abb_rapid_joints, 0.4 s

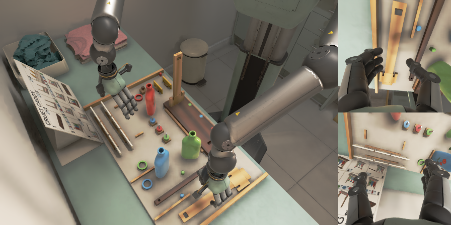R joints 103 34 -124 75 -65 16 42, 627 -300 239, 1 0 -100, 0 100 0, 126, tips 0 -75 145, 23 74 147, 0 74 147, -23 74 147. L joints 85 6 -130 48 -54 20 -145, 658 141 102, 1 0 -100, -28 -96 0, 53, tips 0 36 145, 23 -35 147, 0 -35 147, -23 -35 147. Torso joints 886. Base. Camera 978 204 949, -48 -36 -80, -59 81 -1
T_ROB_R: MoveAbsJ [102.6,33.5,-124.4,75.0,-65.4,16.3,42.1], vmax, fine, tool0;
T_ROB_R: g_MoveTo 126.1;
T_ROB_R: Set_thumb [0.0,-75.3,145.1];
T_ROB_R: Set_index [23.0,73.7,146.7];
T_ROB_R: Set_middle [0.0,73.7,146.7];
T_ROB_R: Set_ring [-23.0,73.7,146.7];
T_ROB_L: MoveAbsJ [85.0,6.0,-129.6,48.5,-53.9,20.3,-144.9], vmax, fine, tool0;
T_ROB_L: g_MoveTo 53.3;
T_ROB_L: Set_thumb [0.0,36.1,145.1];
T_ROB_L: Set_index [23.0,-34.9,146.9];
T_ROB_L: Set_middle [0.0,-34.8,146.8];
T_ROB_L: Set_ring [-23.0,-34.8,146.7];
Set_torso [885.6];
Set_base [0.0,0.0,0.0];

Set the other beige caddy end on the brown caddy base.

T_ROB_R: Set_ring [-23.0,73.6,146.8];
T_ROB_L: MoveAbsJ [82.7,1.4,-134.2,41.2,-52.6,24.2,-150.5], vmax, fine, tool0;
T_ROB_L: g_MoveTo 53.5;
T_ROB_L: Set_thumb [0.0,35.8,145.2];
T_ROB_L: Set_index [23.0,-34.7,147.0];
T_ROB_L: Set_middle [0.0,-34.6,146.8];
T_ROB_L: Set_ring [-23.0,-34.6,146.7];
Set_base [0.0,0.1,0.0];
